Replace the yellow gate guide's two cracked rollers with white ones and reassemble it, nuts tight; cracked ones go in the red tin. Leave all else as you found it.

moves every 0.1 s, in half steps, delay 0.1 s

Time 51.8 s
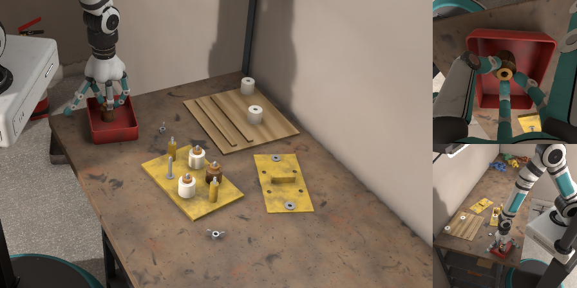C539 R441723567500600500582500443028t500478647i611464631m513518647r487517646l389464631e419565536

Rt500505500m497496500l498499498
Rt500505500m497495500r503496500
Rt500501499m499499499r501499499
Rt500504497i500500499m497496497r503496497l500500499
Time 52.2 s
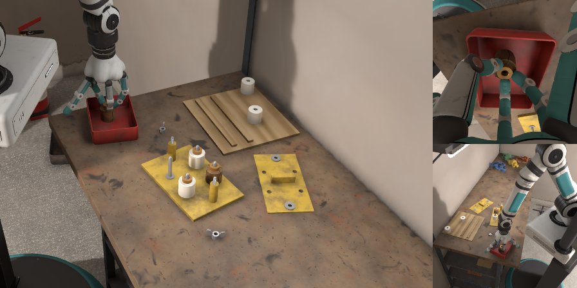C539 R441722567500600500582500443021t500482647i611464631m511515647r489515647l389464631e418565536

Rt500506497i497501503m497495497l504501503
Rt500506497i495502504l506502505
Ri495502504l504502504
Ri496502503l502501501
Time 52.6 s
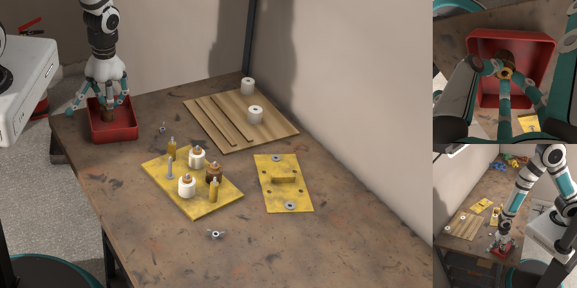C539 R441723567500600500582500443020t500482646i607465634m510515647r489514646l395466636e418565536

Ri494502504l501500500
R501496497i494502504l502500501
R510484499i494502504l506502504
R525472500i494502503l506502504
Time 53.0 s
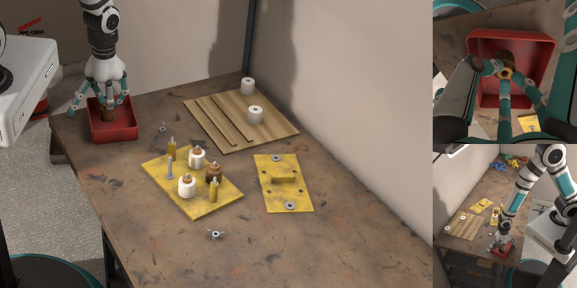C539 R441722567500600500582500443020t500483646i601467639m510514647r489514646l398467638e418565536

R558474502
R588480504t500505498i496501502l503501502
R608488506
R616492505
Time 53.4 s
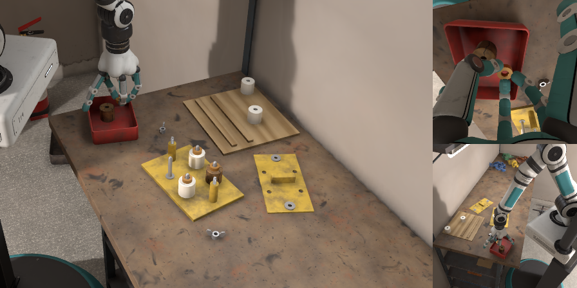C539 R453718568500600500582500443020t500483646i595469642m510514647r489514646l404469642e422565532

R620496506
R620496506
R618496505
R618494505
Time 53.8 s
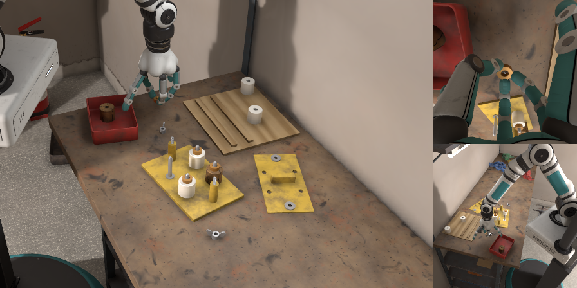C539 R479717570499600500582501443020t500483647i593470643m510514647r489514646l405469643e433571532

R618494505
R618494507
R618494507
R618494505
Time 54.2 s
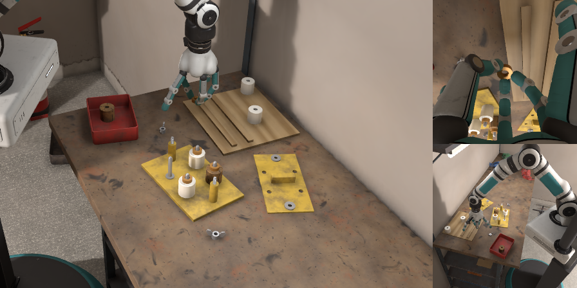C539 R505716571499600500582500443020t500483647i593470643m510514647r489514646l405469643e445580532

R613494504
R609496505
R595496506
R579496503
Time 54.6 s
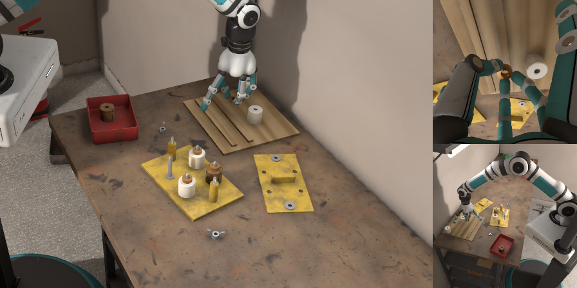C539 R530716573499600500582500443020t500483647i593470643m510514647r489514646l405469643e456594532

R558494502
R540496501
R519496500
hold
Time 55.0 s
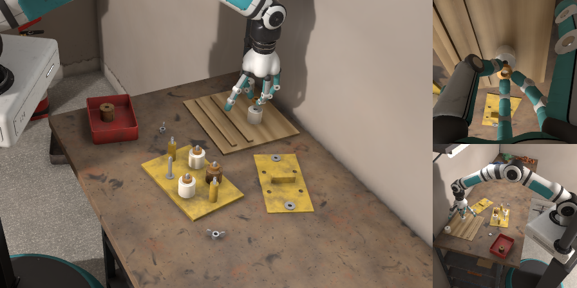C539 R544715573500600500582500443020t500483647i593470643m510514647r489514646l405469643e462606532

R497496499
hold
hold
hold
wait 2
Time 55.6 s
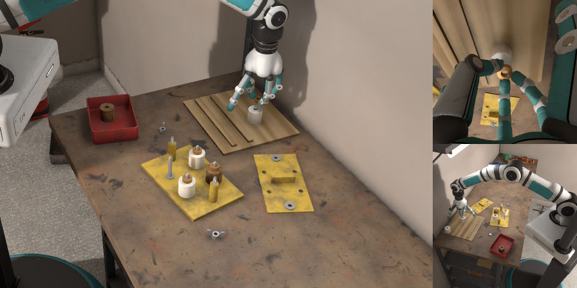C539 R544715574500600500582500443020t500483647i593470643m510514647r489514646l405469643e462606532

R496496499
hold
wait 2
R494512496
R491524492
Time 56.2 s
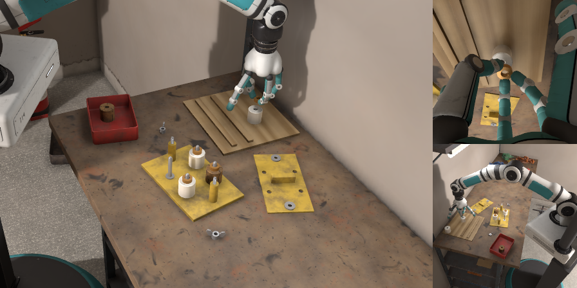C539 R544715574500600500582500443020t500483647i593470643m510514647r489514646l405469643e462606532

R491528492
R497522497
R497512499
R497502499
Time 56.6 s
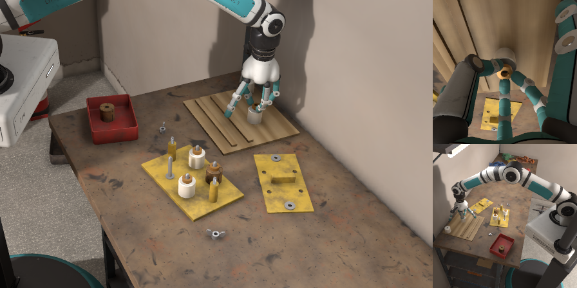C539 R543721573500600500582500443020t500483647i593470643m510514647r489514646l405469643e463608533

hold
hold
Rt500504498m498497498r502498499
Rt500501499m499499499r501499499
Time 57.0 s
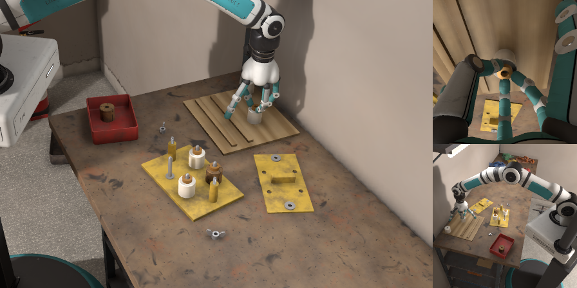C539 R543721573500600500582500443020t500482647i593470643m510514647r489514646l405469643e463608533

Rt500499500m500501500r500501500
hold
Rt500499500m501501500r499501500
Rt500499500
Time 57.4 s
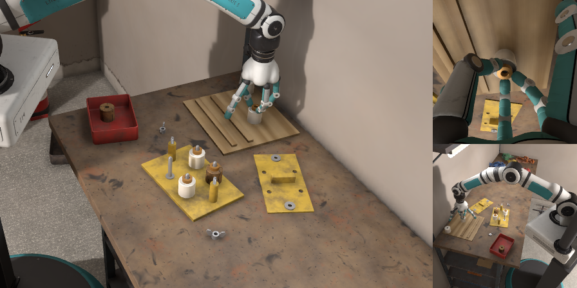C539 R543721573500600500582500443023t500481647i593470643m511516647r489516647l405469643e463608533

Rt500497500m502502500r498502500
Rt500494500i506498496m504505500r496505500l494498496
Rt500491500i512496493m506508500r494508500l489497492
Rt500489500i515495490m507509500r493509500l489496492
Rt500491500i511496491m506508500r495507500l489496491
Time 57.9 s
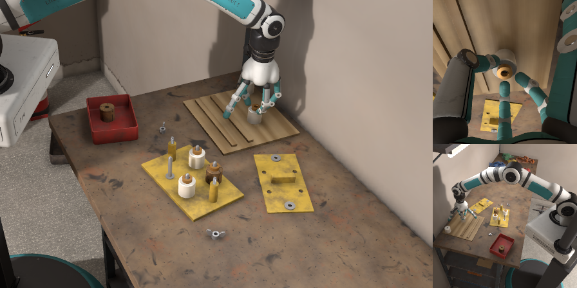C539 R543721573500600500582500443037t500473647i603467638m516521647r484521646l398467638e463608533

Rr497505500l492497493
Ri504499497
Rl497499497
R497502499
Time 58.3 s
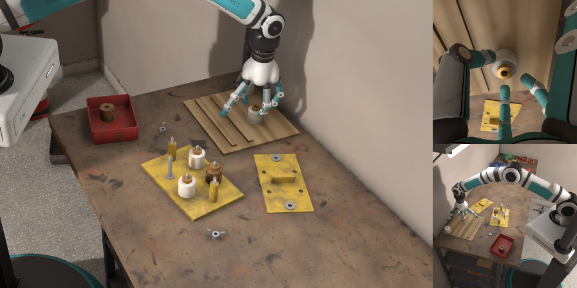C539 R543721573500600500582500443052t500466647i608465633m520528647r480527646l389464630e463608533

R497518499i503499497
R497532499
R497524499
hold
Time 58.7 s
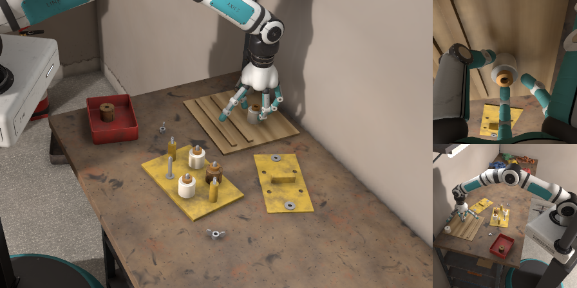C539 R543726573500600500582500443053t500466647i612464630m520528647r480528646l388463629e464611533

R497496499i501500499
hold
Rt500502500m499499500r501499500
Rt500506500m497496500r503496500
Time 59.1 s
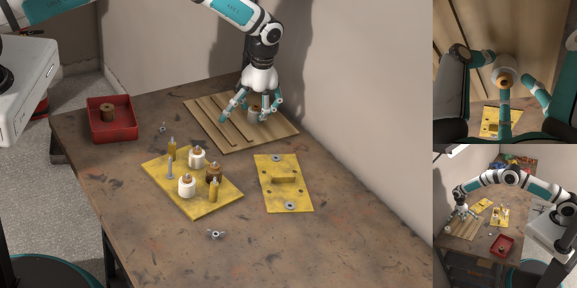C539 R543726573500600500582500443053t500466647i613464629m520528647r480528646l388463629e464612533

Rt500509500m495493500r505493500
Rt500510500m494491500r506491500
Rt500506500m493491500r506491500
Rt500501500m497496500r500499500
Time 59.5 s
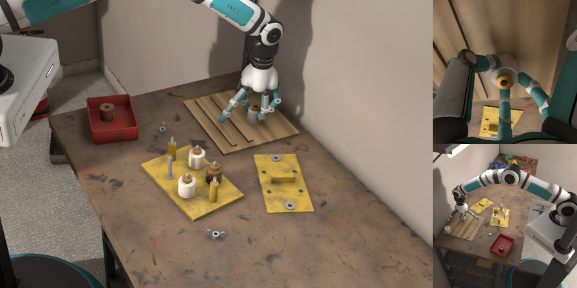C539 R543726573500600500582500443036t500475647i613464629m515521647r485521647l388463629e464612533

Rt500506497i499500501m498497498r503496498l500500501
Rt500515492i495501504m494492494r507491494l502501502
Rt500521489i494502505m490487491r511486491l506502505
Rt500517492i494502505m492489493r509488493l506502505
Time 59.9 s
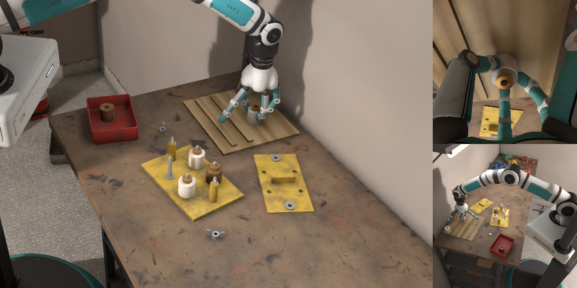C539 R543726573500600500582500443033t500476647i610464631m515520647r485521647l389464630e464612533

Rt500516492i494502505l506502505
Ri494502505r508488493l506502505
Ri494502504l506502504
Ri494502504l506502504
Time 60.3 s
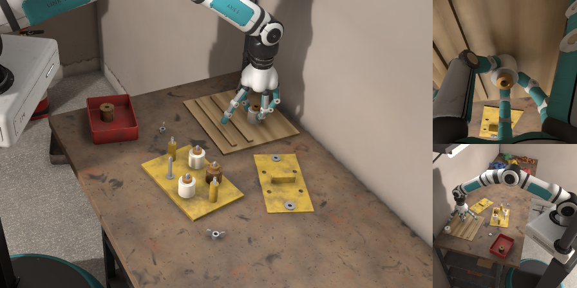C539 R543726573500600500582500443033t500476646i603466637m515520646r485521647l396466636e464612533

Ri494502504l506502504
R497494499i493502504l506502504
R495476497i493502504l507502504
R490456491500502500500i494502503l507502504
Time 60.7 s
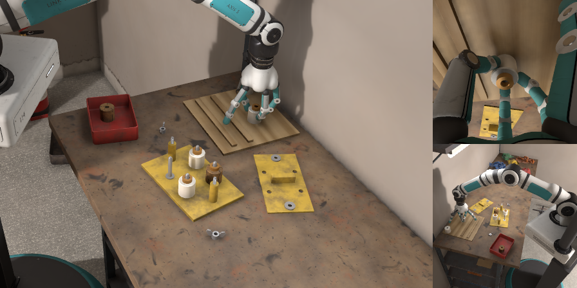C539 R543726573500600500582500443033t500476646i595469642m515520646r485521647l403468641e464611533

R476440472500504500500i495502503l506502503
R458434451500504500500m491489493r509487492
R440446429500506500500t500518490m490487492r510485491
R427466415500508500500t500520489m489486491r511484490
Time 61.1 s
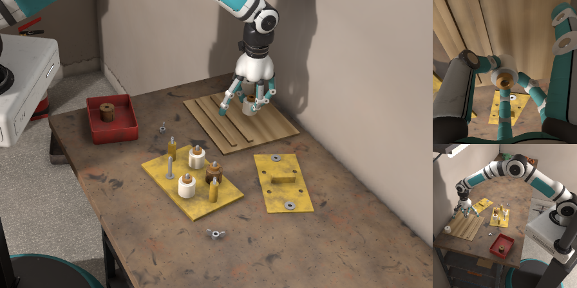C539 R537714566501600500581500441033t500476646i590471645m514520646r485520647l410470645e460598530

R421482408501510502500t500521488m489485490r511483490
R420486407501510502500
R420490407498510501500
R420490407498510501500
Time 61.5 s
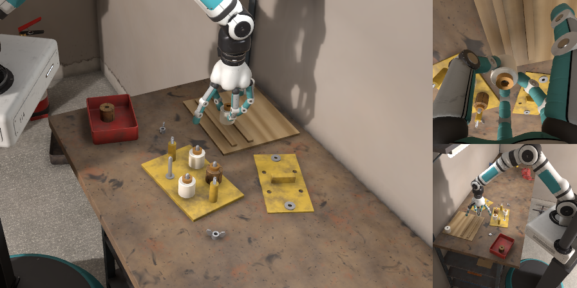C539 R520710547500600501576500435032t500477646i589471645m514519646r485520647l410471645e451580520

R421490408499510503500
R421488408499508503500
R423490410500508500500
R425490414500508500500
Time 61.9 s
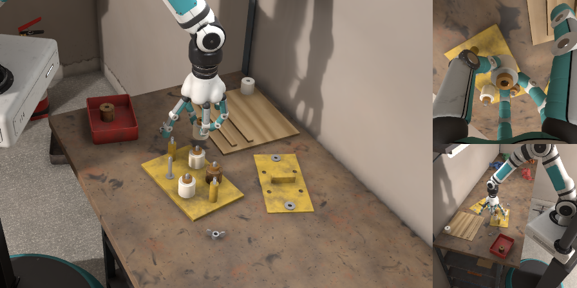C539 R503709527500600500572500431032t500477646i589471645m514519646r485520647l410471645e441569511

R435490425498506501500
R445492438498504501500
R459494453
R472496467
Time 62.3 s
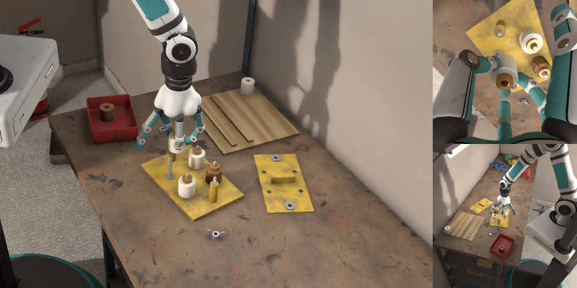C539 R490707512500600500569500428032t500477646i589471645m514519646r485520647l410471645e433562503

R485496482
hold
hold
hold
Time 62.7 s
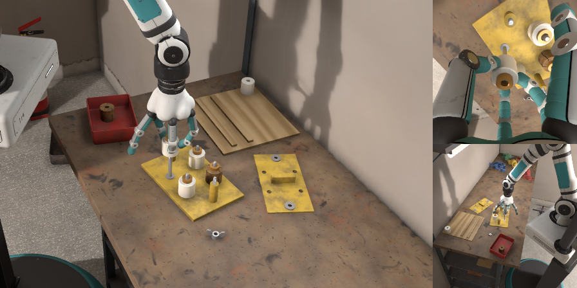C539 R488707509500600500569500428032t500477646i589471645m514519646r485520647l410471645e430560501

R497512497
R497526497500502500500
R499540496
R499548498
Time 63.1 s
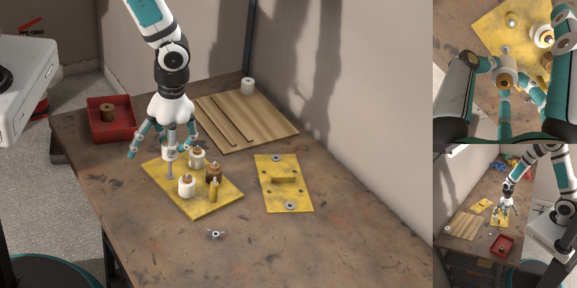C539 R488711509500600500568500427032t500477646i589471645m514519646r485520647l410471645e433562501

R497552497
R497550499
R497542499
R497530499
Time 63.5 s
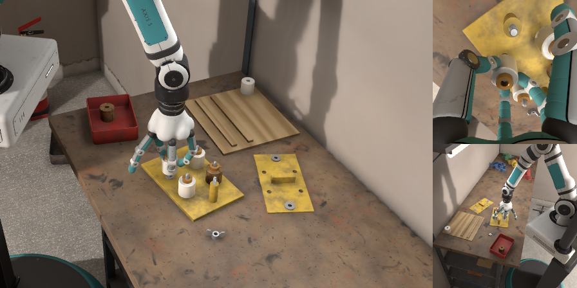C539 R488722509500600500568500427032t500477646i589471645m514519646r485520647l410471645e442568503

R497514499
hold
hold
Rt500516492m492489494r509487493
Rt500506498m497496498r503495498
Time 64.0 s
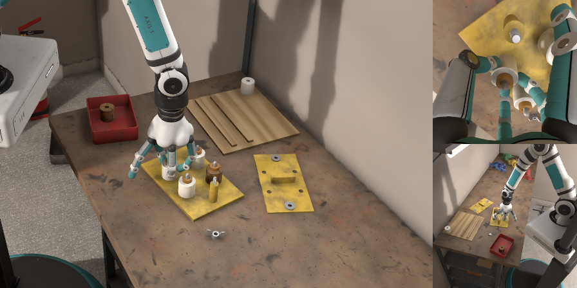C539 R488725509500600500568500427033t500476647i589471645m514520646r485520647l410471645e445570503

Rt500499500m500501500r500501500
hold
Rt500500499m500500499r500500499
Rt500500499m500500499r499500499
Rt500497500m502502500r498502500
Rt500493500i508497496m504506500r496505500l492498496
Rt500492500i513496492m505506500r496506500l485495491
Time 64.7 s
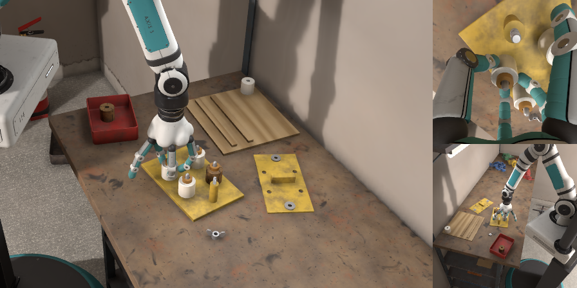C539 R488725509500600500568500427038t500473646i589471645m516522646r483522647l410471645e445570503

Rt500495500i513496492m503504500r497504500l484495490
Ri512496492r499502500l486496490
Ri511496491l491497493
R499494498i508497493l494498495
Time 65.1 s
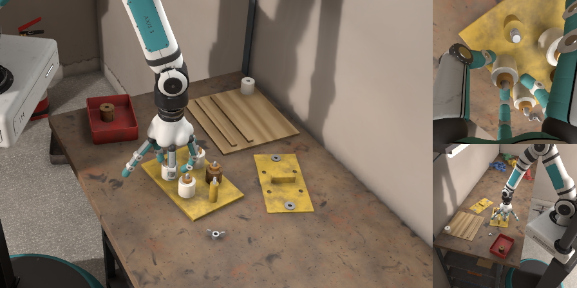C539 R488725509500600500568500427052t500466647i604467637m520527646r480527647l394466635e445570503

R499476498i506498495
R500454500500498500500
R508434518501490497500
R519424544503480495500
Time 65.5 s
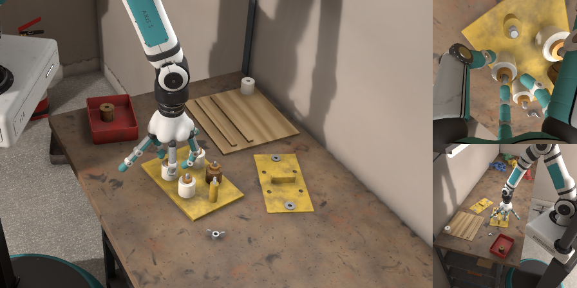C539 R488721509500600500569500427052t500466647i612463629m520527646r480528647l388464630e441567503

R534440575504472492500
R547466596504466492500l500500499
R553490607503462491500
R552498611503458489500
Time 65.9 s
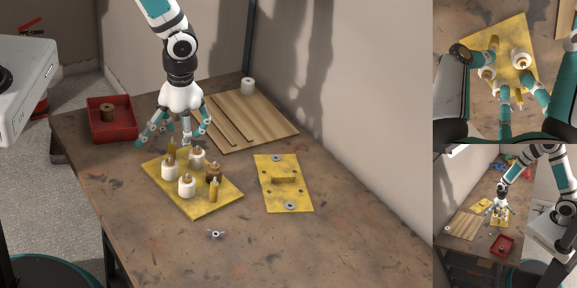C539 R495709524505600502581497442052t500466647i613463629m520527646r480528647l388464630e435563507

R552500611502456487500
R551500609502454487500l500500501
R551502609501452485500
R551502609501452485500l500500501
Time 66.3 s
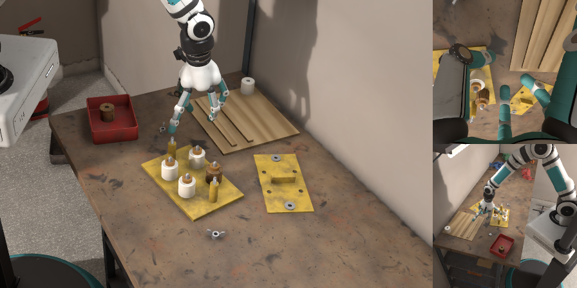C539 R507709548512599505595490471052t500466647i613463629m520527646r480528647l387463629e439569518

R551502609501452483500
R553502609499452484500
R553500609499456484500l499500499
R551500609499458484500
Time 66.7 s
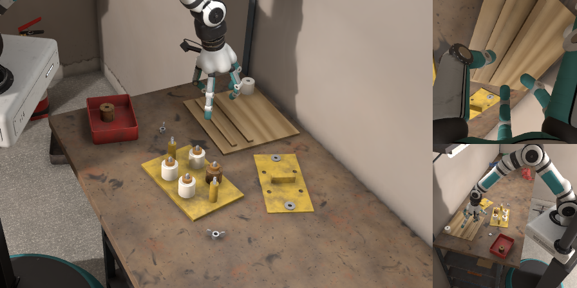C539 R519710573520597510598479506052t500466647i613463629m520527646r480528647l389464631e444577528

R551502607497462484500l498499498
R549502602497466484500
R543504589498474488500
R536508575499482490500
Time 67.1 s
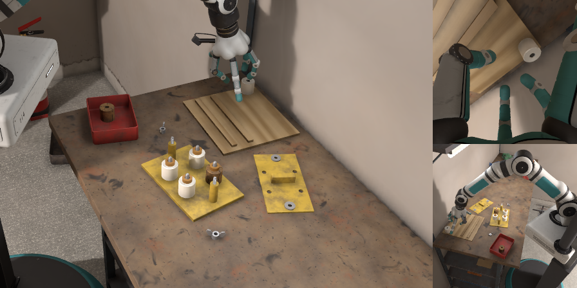C539 R531711596527595514589470534052t500466647i613463629m520527646r480528647l388464630e448589539

R525514551500488494500
R515516531501492496500
R506508513
hold
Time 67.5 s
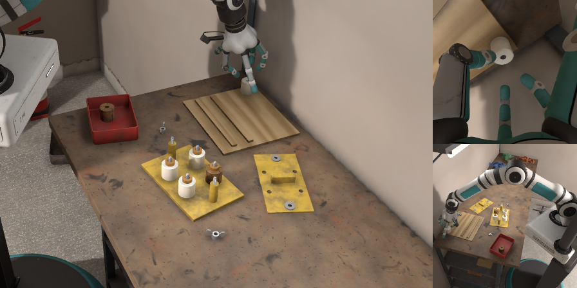C539 R537714609530594516584467544052t500466647i613463629m520527646r480528647l387463629e451599545

hold
hold
hold
hold
R502514499
